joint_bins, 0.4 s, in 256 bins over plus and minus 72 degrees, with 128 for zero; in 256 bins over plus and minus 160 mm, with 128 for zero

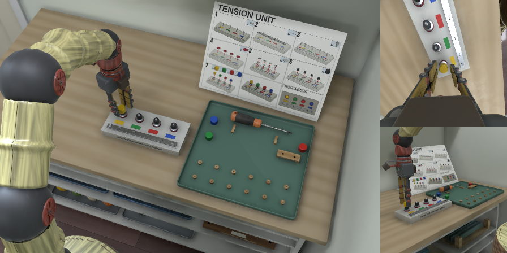R joints -29 15 30 87 1 48 119, 543 289 75, 0 1 -100, -100 0 0, 36. Torso joints 141. Camera 35 -401 1153, 44 35 -83, 60 -80 -3

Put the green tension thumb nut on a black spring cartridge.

128 126 127 128 128 131 126 69 128
